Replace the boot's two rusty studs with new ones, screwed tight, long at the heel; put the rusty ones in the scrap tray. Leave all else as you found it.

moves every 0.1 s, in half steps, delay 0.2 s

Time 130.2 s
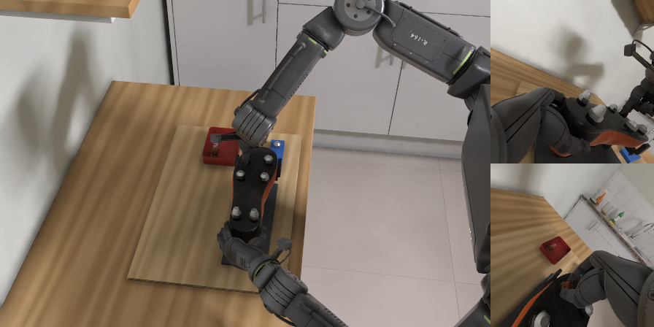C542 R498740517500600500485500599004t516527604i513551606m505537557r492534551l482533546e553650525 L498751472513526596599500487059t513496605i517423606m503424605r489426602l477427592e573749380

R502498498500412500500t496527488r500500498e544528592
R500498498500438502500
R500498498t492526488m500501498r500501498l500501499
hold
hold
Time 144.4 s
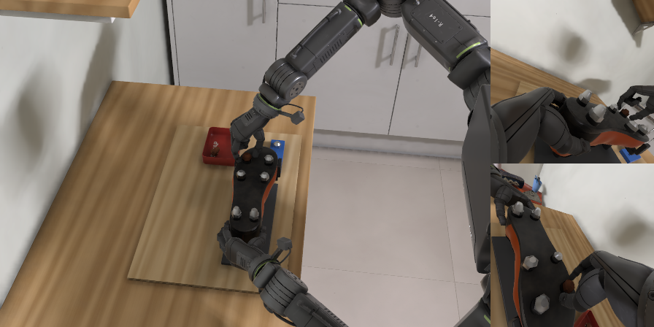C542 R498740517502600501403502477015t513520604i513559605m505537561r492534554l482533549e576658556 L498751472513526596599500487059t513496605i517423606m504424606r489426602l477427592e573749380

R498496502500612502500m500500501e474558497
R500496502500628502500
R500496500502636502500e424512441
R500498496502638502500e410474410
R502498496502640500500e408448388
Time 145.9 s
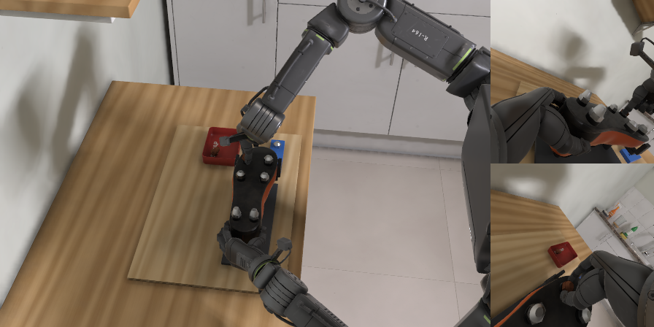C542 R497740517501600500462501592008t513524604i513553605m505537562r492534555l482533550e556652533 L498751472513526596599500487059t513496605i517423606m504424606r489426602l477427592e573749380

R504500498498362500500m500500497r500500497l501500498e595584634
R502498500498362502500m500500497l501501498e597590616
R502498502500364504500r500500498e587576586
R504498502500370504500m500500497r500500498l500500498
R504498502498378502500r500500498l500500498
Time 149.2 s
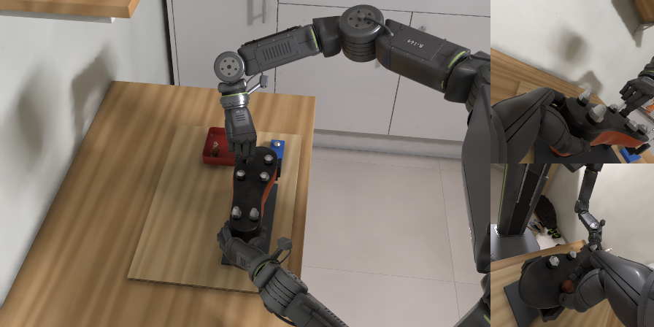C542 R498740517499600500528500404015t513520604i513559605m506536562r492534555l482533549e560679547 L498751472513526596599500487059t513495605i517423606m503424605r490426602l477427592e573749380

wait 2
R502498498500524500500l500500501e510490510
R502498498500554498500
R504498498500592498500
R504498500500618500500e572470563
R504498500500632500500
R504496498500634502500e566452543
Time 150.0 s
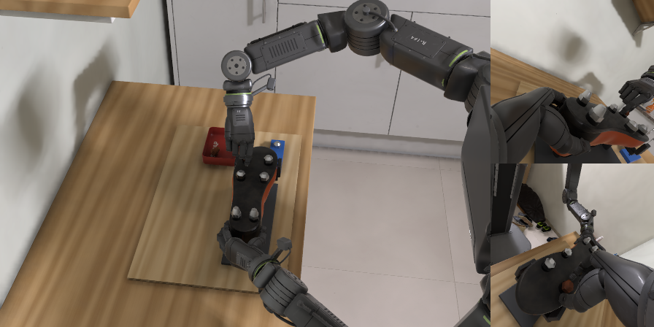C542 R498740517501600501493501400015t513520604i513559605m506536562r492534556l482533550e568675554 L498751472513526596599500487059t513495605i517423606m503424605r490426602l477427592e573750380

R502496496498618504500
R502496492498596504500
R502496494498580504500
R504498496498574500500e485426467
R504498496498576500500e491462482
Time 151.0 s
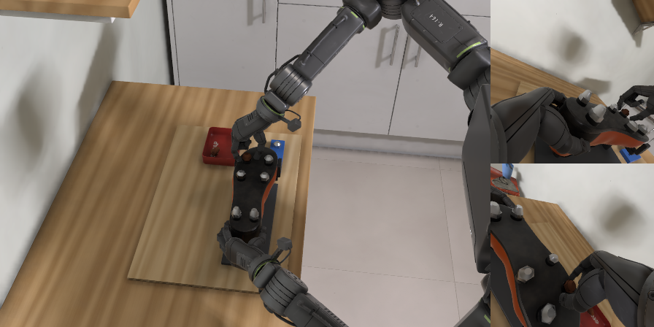C542 R498740517502600500400502496015t513520604i513559605m506536562r492534556l482533550e575662557 L498751472513526596599500487059t513495605i517423606m503424605r490426602l477427592e573749380

R500496498500638502500e421506433
R502498496500640500500e412474404
R502498496502638500500i500499500e411450380
R502496496504624498500t500501500i500498500e423446375
R502494498504602498500t500507499i501493498m500500499r500500499l501500499e442454388
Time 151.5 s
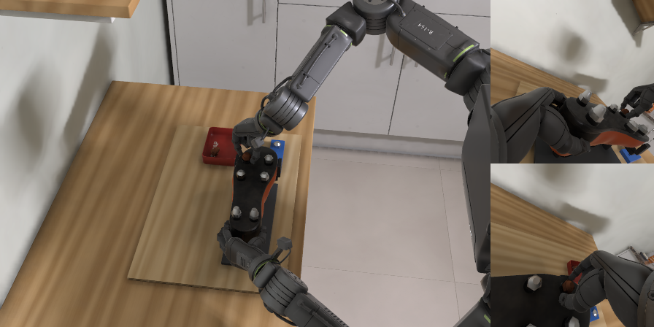C542 R498740517500600498441501581015t513520604i513559605m506536562r492534556l482533550e560661543 L498751472513526596599500487059t513495605i517423606m503424605r490426602l477427592e573749380

R502494498502568500500t500503500i500497500m499500500r500499500l501499500e465472423 Lt502469495m500510499
R502496500500532500500t500503500i500497500r500499500
R502498500500490500500t499502501i499503501r500500501
R502498502500454500500t500502501
R502498500500416500500t500503500r500501500
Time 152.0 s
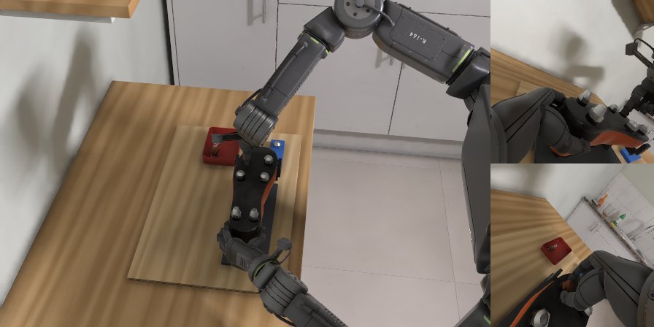C542 R498740517500600500495500600009t513524604i513555605m505536562r492533556l482532550e552654528 L498751472513526596599500487059t513496605i517423606m503424605r490426602l477427592e573749380

R504500498500388500500t501505498i501492498m500500499r500500499l500500499e551498578
R504500498498370500500t501512496i502485496m500500498r500500497l500500498e570532613
R504500498498362500500t501518493i503480493m500500497e589566634
R504498500498360502500l501500498e599592630
R504498502500360502500m500500497r500500498l501500498e596590606
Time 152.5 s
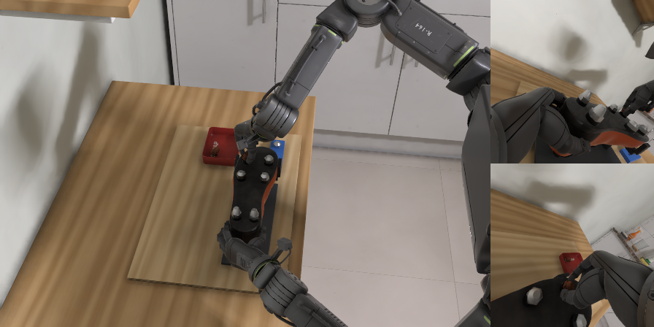C542 R498740516501600500431501572005t515527604i513553605m505536561r492534554l482532549e564657546 L498751472513526596599500487059t513496605i517423606m503424605r490426602l477427592e573749380

R504496504500368502500t499514495r500500498e581568575
R504496504500374502500m500500497r500500498l500500498e554544544
R502498504498382502500r500500498l500500498
R498498504498388504500e514534513
R498498504498392504500m500500498r500500498l500501498e500558506
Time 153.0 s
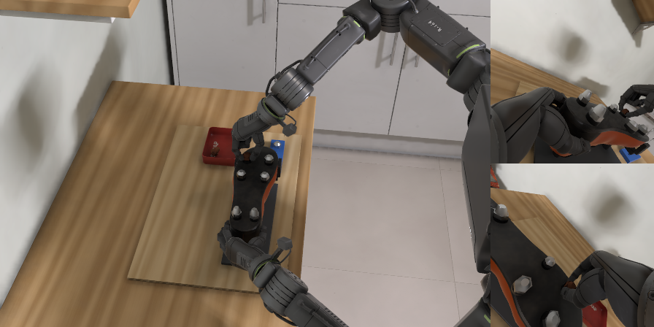C542 R498740516502600501402503481003t515529603i513552604m505536557r492533551l483533546e579670561 L498751472513526596599500487059t513495605i517423606m503424605r490426602l477427592e573749380

R498496504498384502500
R500496502496372502500
R500496500494364500500m500501498r500501499l500501499
R498496498494362500500e415530435 Lt499468495
R498496496494380500500
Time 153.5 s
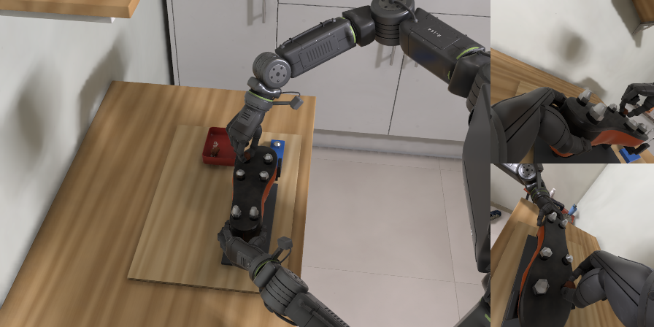C542 R498740517501600502452502413003t515529603i513552604m505536554r492533549l482534544e574681559 L498751473513526596599500487059t515496605i517423606m503424606r490426602l477427592e573749380

R500496494496404500500t498514495r499501499l500501499e423484431
R500496496498432500500t498509497i502490497r500501499e438456437 Le496496500
Rt499502500i500499500r500499500l500499500
R500494498500494500500t500500499i500502500r500499501l500499501
R500496498500528500500t500499500i500502500e514484513
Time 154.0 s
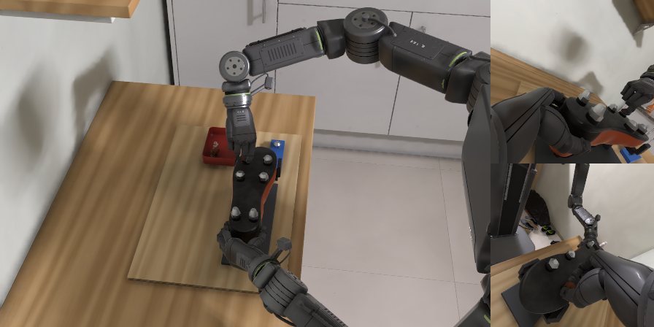C542 R498740517500600500525500403004t516527604i513551604m505537553r492535548l482535543e560678547 L498751472513526596599500487059t514496605i517423606m503424605r490426602l477427592e573749380

R500496498500562500500i500502500
R502498500502596500500t499499500i500503500
R502498500500620500500t499499500 Lt499468495r501504500
R504498500500632502500i500502500
R504496498500630502500t499498500m500500501e562462541
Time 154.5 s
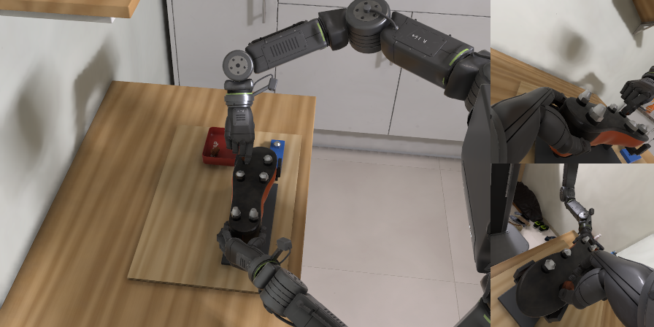C542 R498740517501600501488501401009t516525604i513556605m505537553r492534549l482534544e569674555 L498751472513526596599500487059t513496605i517423606m503424605r490426602l477427592e573749380

R502496496498612504500t498497500m500499505r500500502l500500501
R502496494498596504500t498496500i500501500m500499506r500501504l501499504
R502496494498586502500m500499506e495426478
R504496496498584500500t499498501i500501501m500500505r500500503l500500503e493450482
R502496496498586500500m500501503l500500502e494492494
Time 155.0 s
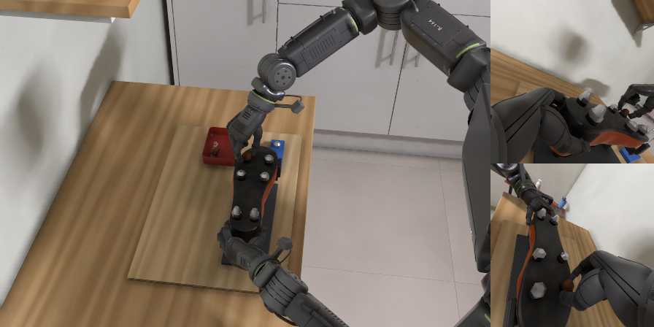C542 R498740517500600501417501444013t514521604i513558605m505536558r492534551l482533546e577662558 L498751472513526596599500487059t512495605i517423606m503424605r490425602l477427592e573749380

R500496498500590502500t499499500m500500502r500500502
R498498500500604502500t499500500i499500500m500500501r500500502l500500501
R498496500502620504500m500500501l500500501e455508470 Lt501469495r500504500
R498496500502632504500
R498496498502638502500e421500431
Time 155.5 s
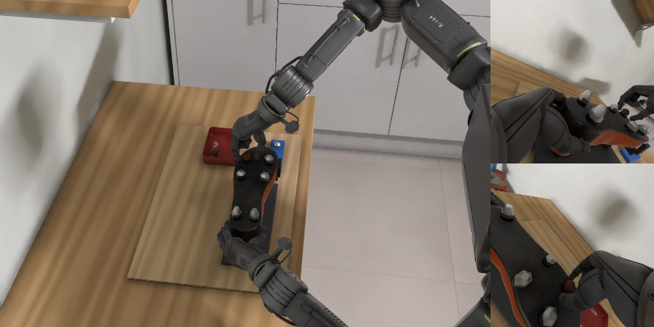C542 R498740517502600500400502509015t513520604i513559606m505536562r492534555l482533549e573662556 L498751472513526596599500487059t512495605i517423606m503424605r490425602l477427592e573749380

R500498498502640500500e413492412
R502500496502640500500e412468388
R504498496502624500500e425454381
R504496498502602500500e442456390
R502494498502568500500e463472420
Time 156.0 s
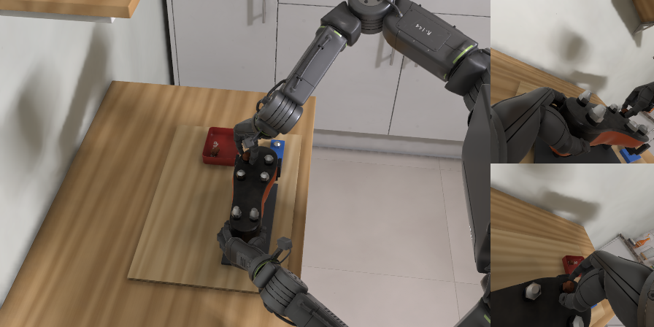C542 R498740517500600499456501590015t513520605i512559606m505536562r492534555l482533550e557658538 L498751472513526596599500487059t512495605i517423606m503424605r490425602l477427592e573749380

R502496498502536498500
R502498500500514498500
R502498500
Lt502468495
R502498500500498500500
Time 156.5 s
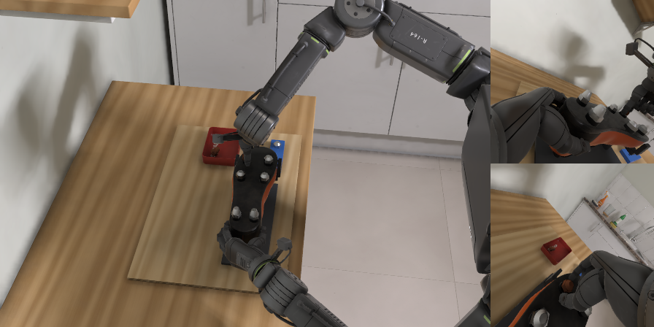C542 R498740517500600500494500600015t513520605i512559606m505536562r492534555l482533550e552654528 L498751472513526596599500487059t512495605i517423606m503424605r490425602l477427592e573749380

R502498500500476502500
R500500500500446502500t500502500i500498500
R502498502500420502500t500504499i500495499
R502500500500410500500t500501500i500498500e540500562
R502498500500428500500t500505500i501494500e536512559
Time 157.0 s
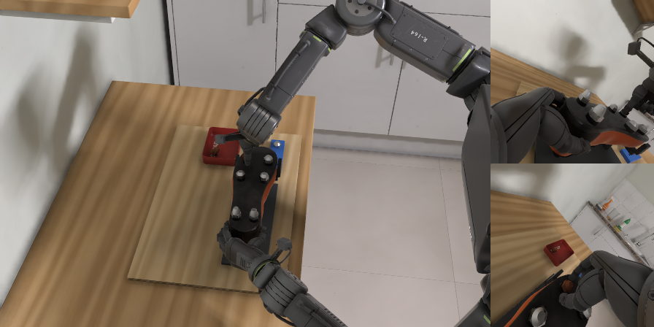C542 R497740517500600500475500597014t513521605i512558606m505536562r492534555l482533550e555652532 L498751472513526596599500487059t513495605i517423606m503424605r490425602l477427592e573749380

R502498500500456500500i500496500
R502500500500468500500i500496500e519520537
R502500498500458500500t500504499i500495499e526530547
R502500498500428500500t501511497i502488496m500500498r500500498l501500499e549552576
R502498498498400500500t501517494i503481493m500500497l501500498e572576597
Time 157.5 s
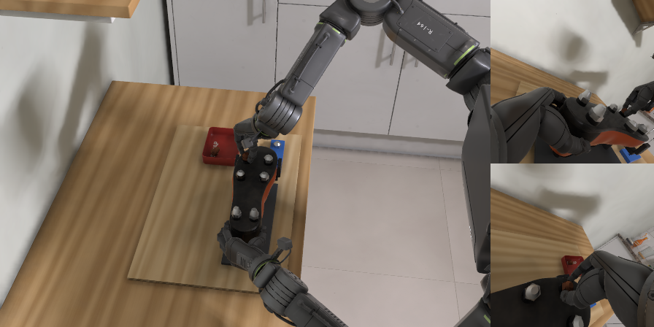C542 R497740517500600500436500577008t513525605i513554606m505536562r492534555l482533550e562655543 L498751472513526596599500487059t513495605i517423606m503424605r490425602l477427592e573749380

R504498502498380502500t501517494i503480492r500500497e586582598
R504498502498372502500t502518494i504480492m500500497l500500498e581568577
R504498502500374502500r500500498l500500498
R502498500498382502500m500500497r500500498
R500498498498390502500t503517494i499482492r500500498l500500498
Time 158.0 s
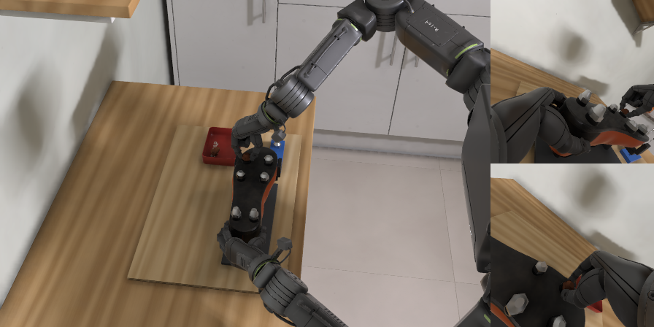C542 R498740517502600500400502509005t513527604i515552605m505537559r492534552l482533547e577669560 L498751472513526596599500487059t513495605i517423606m503424605r489425602l477427592e573749379

R498498498498394502500t505514495i496483493m500500497r500500498e506544508
R498498500500394502500t507513496i496485494r500500498l500501498
R500498500498386502500i500486495m500500498r500500498
R502498500498376502500t504514496i502487496m500501498r500501498
R502498498496368500500t500513496l500501499
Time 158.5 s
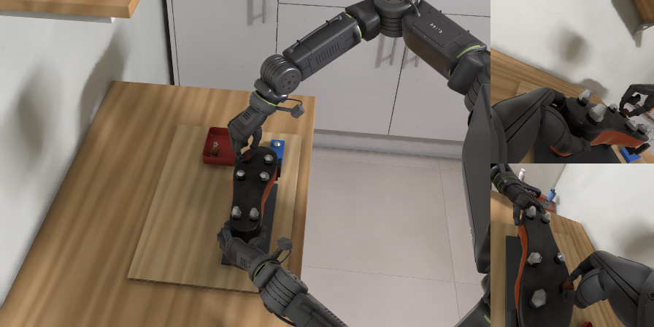C542 R497740517501600501426502433005t514526604i513552605m505537555r492534549l482534544e578677562 L498751472513526596599500487059t513495605i517423606m503424606r490425602l477427592e573749380

R504498496496366500500t498510497i502488496e411528432
R504498494496382500500t497506498i502489497r499501499l500501499
R504500492498406500500t497504499i501492498e423476427 Le500500500
R504498496500438500500t499502499i500496499e440454438
R502496500502468500500t502502500i500501500r501499501
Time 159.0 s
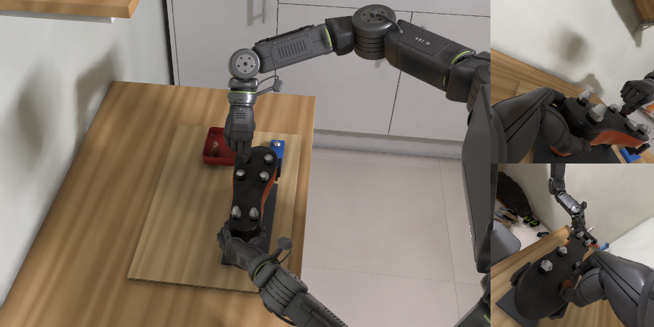C542 R497740517500600499508499400006t515526604i513553606m505538553r492535547l482535543e563682550 L498751472513526596599500487059t513495605i517423606m503424606r490425602l477427592e573749380

R502496502502502500500t502501500i500502500l500499501
R502498500502534500500t501500500i500502500 Lt500469495m501510499
R504500500502570498500t500499500i500502500
R504498500502602500500t500498500i499503500
R504498500500624500500t499495500i500505500m500500502r500500502l500500501
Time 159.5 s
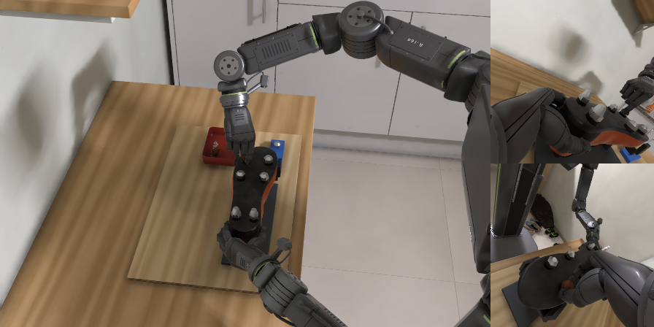C542 R497740517500600500516500401009t516525605i513555606m505538553r492534548l482534544e562676549 L498751472513526596599500487059t513495605i517423606m503424606r490425602l477427592e573749380

R504496498500636502500t498496500i500503500m500499506r499501504e578468557
R502496496498628502500t497497500m500500504r499500504l501499504
R502494494498606504500m500500505l500499503
R500496494498586504500m500500502r500500502l500500503e505420484
R502496496498576502500t499499500m500500502r500500502l500500502e489416470
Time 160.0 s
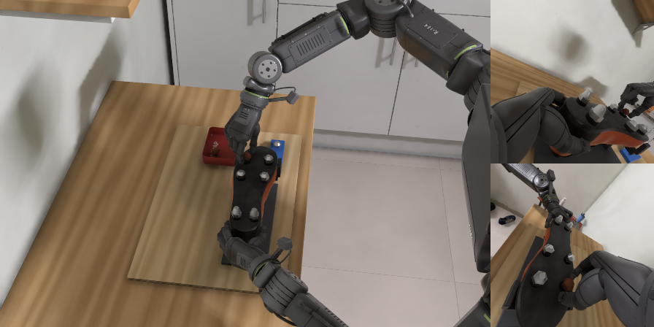C542 R497740518501600501432502427015t514521605i513559606m505537558r492535552l482534546e576667560 L498751472513526596599500487059t513495605i517423606m504424606r490425602l477427592e573749380

R504496496498574500500m500500502e489440474
R506496496498576500500r500500502e496488494
R502498496500578500500m500500502l500500501e500530510
R498498500500588502500r500499501e495556514
R496496502502606502500m500500501e478562501
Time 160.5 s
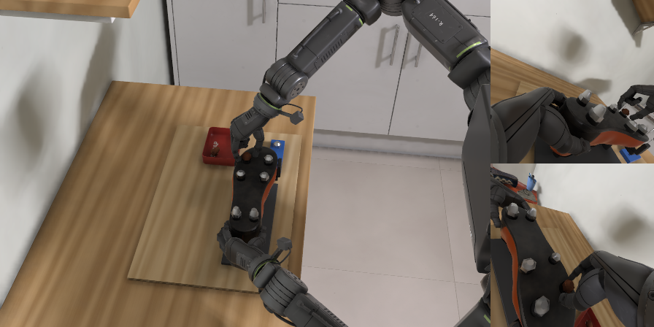C542 R498740517502600500402501481016t513520605i513559606m505537561r492534555l482533549e576659557 L498751472513526596599500487059t512495605i517423606m504424606r490425602l477427592e573749380

R498496502502624502500
R500496500502636502500l501499501e428516447
R502498496502638502500e413482418
R502498496502640500500e406452390
R502498496502634500500t500502499i500496499e415438376
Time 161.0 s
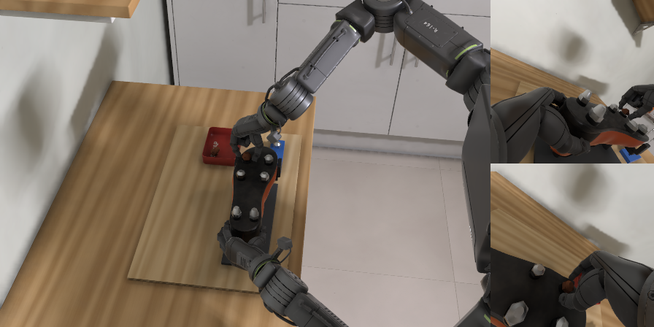C542 R497740518501600499418501557016t513520605i513559606m505537562r492534555l482533550e566665551 L498751472513526596599500487059t512495605i517423606m504424606r490425602l477427592e573749380

R502496498504614500500t501508498i501491498r500500499l500500499e431448383
R502494498504586500500t500504500i500495500r500501500l500501500e452464406
R502494500502550500500t500503500i500496500e472476439
R502496500500516500500t500497500i500501500
R502498500500476500500t500505499i501494498m500500499r500500499l500500499e504484496
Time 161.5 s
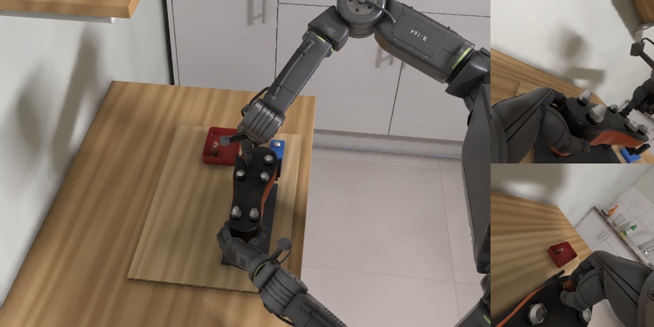C542 R498740517500600500488500599009t513524604i513554605m505537562r492534555l482533550e553656530 L498751472513526596599500487059t512495605i518423606m504424606r490425602l477427592e573749380

R502498500500442500500t501513496i502487495m500500497r500500497l500500498 Lt502469495
R502498500500406500500t502517495i503483494
R504498498500380498500t501516495m500500497l501500498e558514594
R504498498500366500500t501516495i503484494m500500497r500500498l501500498e579554627
R504498498498362500500r500500498e593584636
